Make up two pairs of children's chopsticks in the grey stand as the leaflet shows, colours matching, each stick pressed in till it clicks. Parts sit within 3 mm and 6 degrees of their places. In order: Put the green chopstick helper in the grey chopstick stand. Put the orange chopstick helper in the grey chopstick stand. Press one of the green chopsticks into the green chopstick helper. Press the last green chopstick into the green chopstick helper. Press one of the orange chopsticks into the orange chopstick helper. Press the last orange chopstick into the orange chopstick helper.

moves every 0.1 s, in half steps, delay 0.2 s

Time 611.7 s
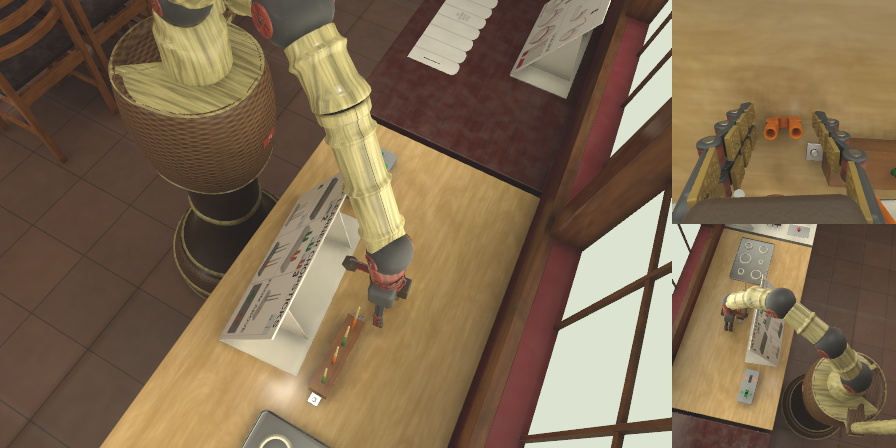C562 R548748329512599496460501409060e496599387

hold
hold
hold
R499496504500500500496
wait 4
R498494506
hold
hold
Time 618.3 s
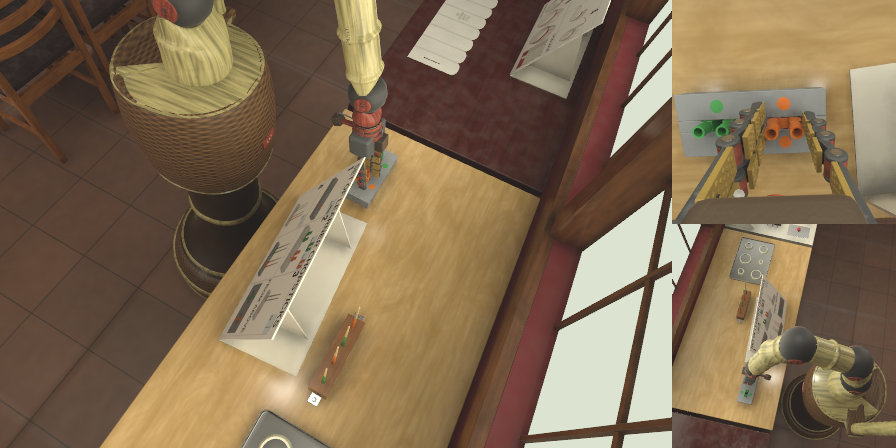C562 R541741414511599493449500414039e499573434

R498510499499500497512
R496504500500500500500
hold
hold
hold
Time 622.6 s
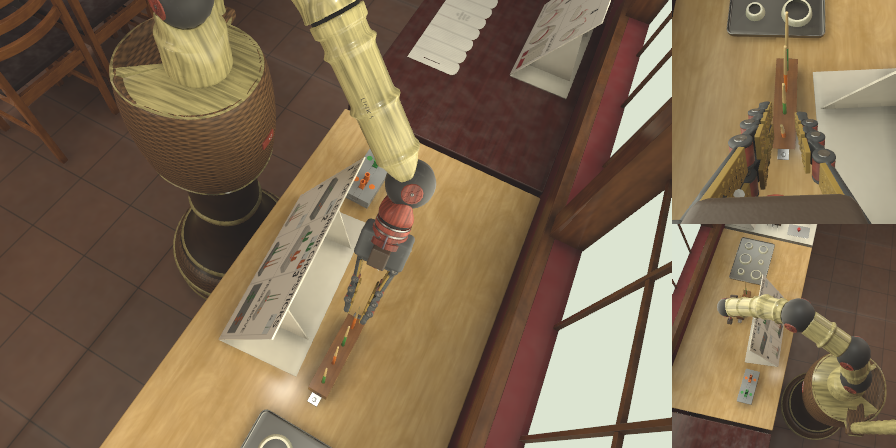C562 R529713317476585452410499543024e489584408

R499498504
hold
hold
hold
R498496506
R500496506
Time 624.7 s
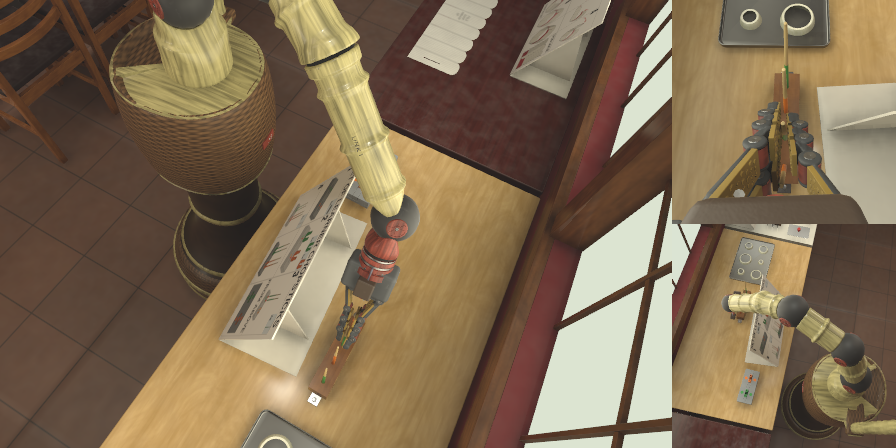C562 R524723307476584451410499543004e490592400

hold
hold
hold
R497474503
R497452503
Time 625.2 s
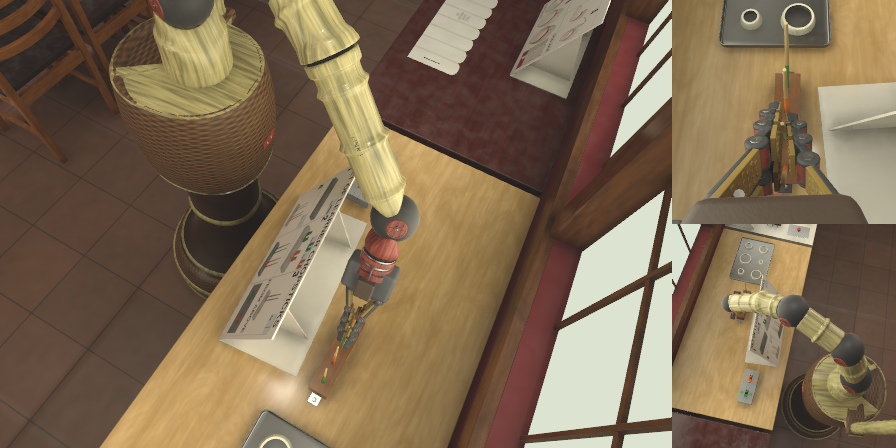C562 R524723307477584451410500543003e490592400

R499430504501500498500
R500424506503498497500
R517418511506492490500
R538416519509484482500
R560430540511474476500
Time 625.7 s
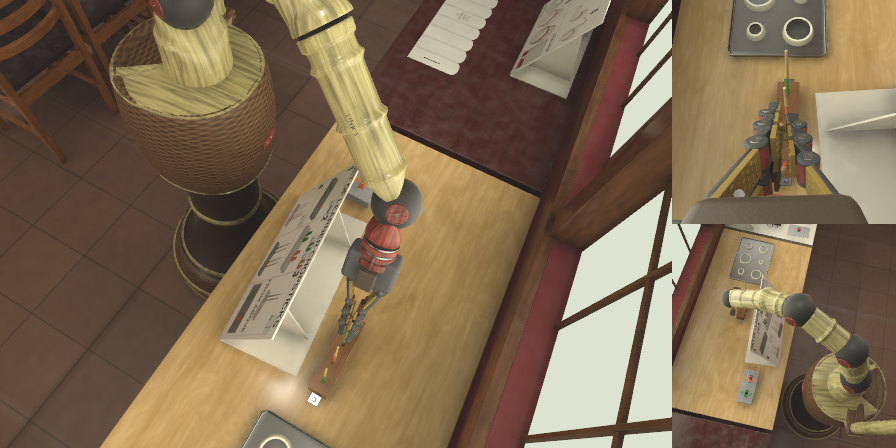C562 R524710307479585451409501542003e487584403

R574450563516468476500
R575470584516462476500
R568480597516460476500
R553486608514460475500
R543486611512460475500
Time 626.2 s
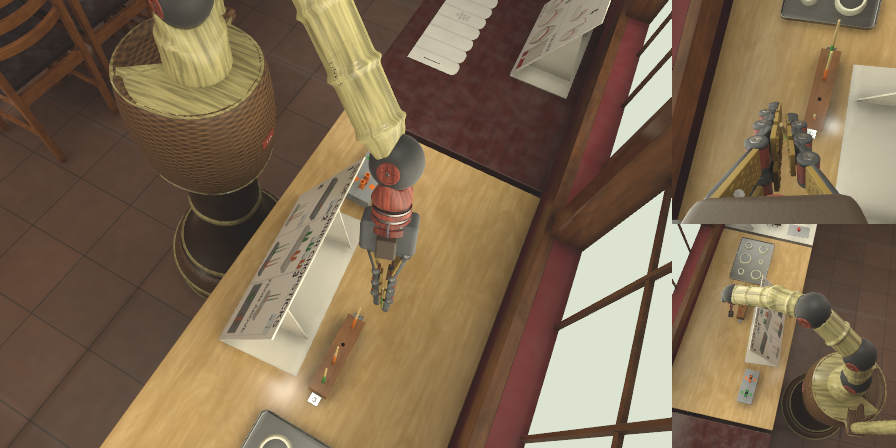C562 R541697320507591459403516519003e480571412

R531488610506464474500
R522490605500468477500
R516490605495470481500
R511492605491472484500
R506492603488474487500e459506561
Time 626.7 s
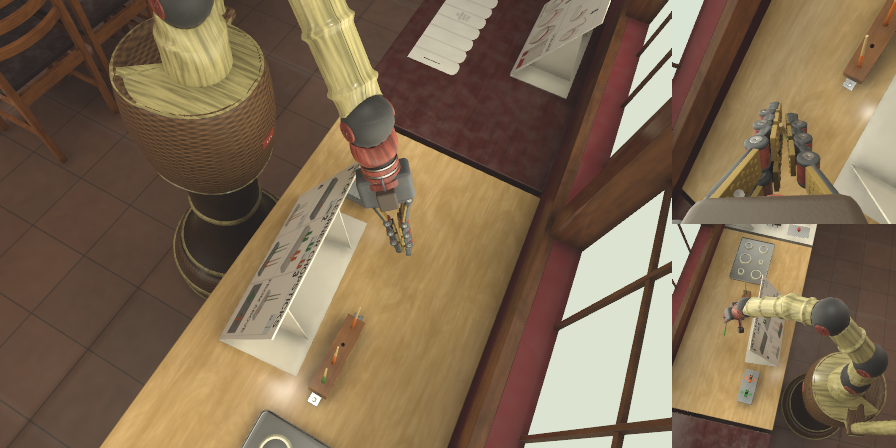C562 R549695344534589469406533494003e473562423

R500494601486476491500
R499496598484476492500
R497498604481476495500e444528573
R493500613477474500500
R489504618474474505500
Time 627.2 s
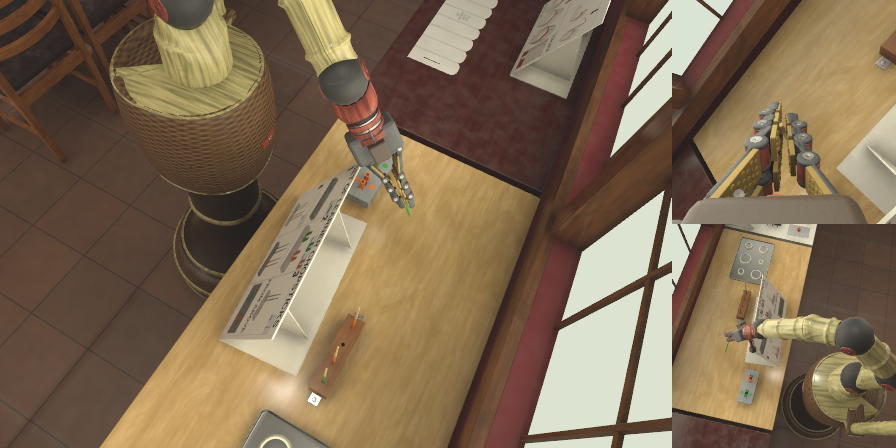C562 R552694371550580468415540467003e460564441

R492506617476472508500
R490512616479472511500
R489518613481470516500
R487526611483468521500
R490532610485468522500
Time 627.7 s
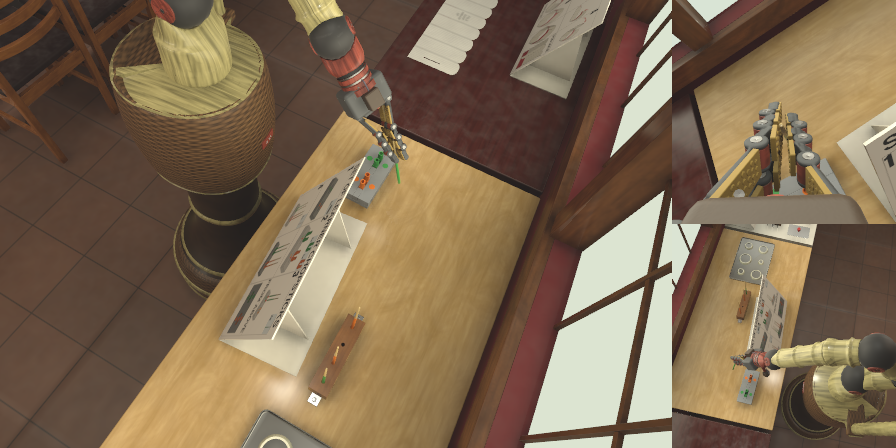C562 R550696400553576463423525441003e449566456

R492538598489472524500
R493540585491476522500
R498536561497480520500
R500530539499486515500
R499518519501492509500e544498498
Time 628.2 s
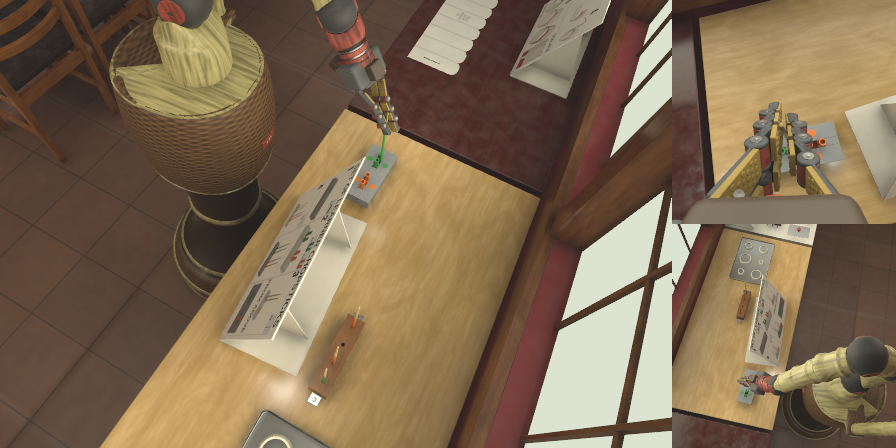C562 R549704425546582466437504422003e460558457

hold
hold
hold
hold
hold
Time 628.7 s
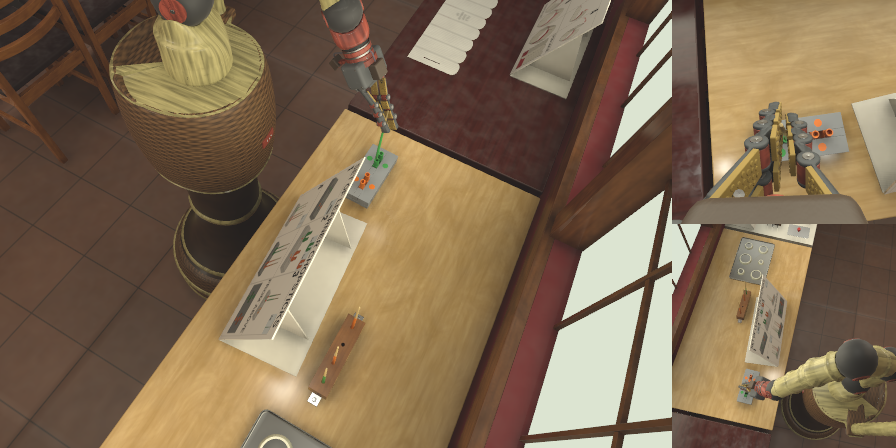C562 R549708429544584468441500419003e468557458

hold
R500498496
hold
hold
R496496499
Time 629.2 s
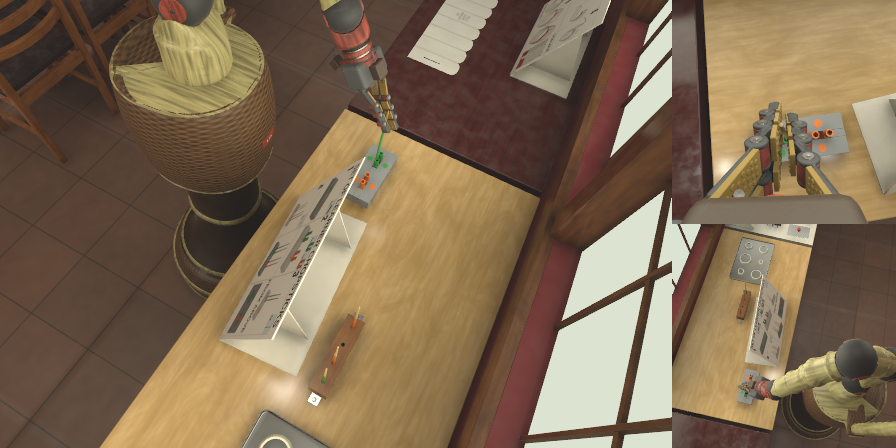C562 R549708428544584468441500419003e468558458

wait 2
R498500499503500499500
R499504497505502498500
R499510497
R496512499
R498518499
